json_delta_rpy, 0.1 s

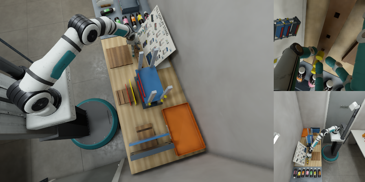R 640 483 56, 26 33 -91, -79 61 0, 27, tips 0 -21 146, 113 -37 129, 13 17 146, -13 17 147, -112 -36 130. Base. Camera 433 -253 1026, 11 29 -95, 96 -26 3

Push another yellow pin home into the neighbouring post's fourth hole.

{"arm": {"position": {"x": -0.5, "y": 0.3, "z": -2.6}, "grip": 0.11}}
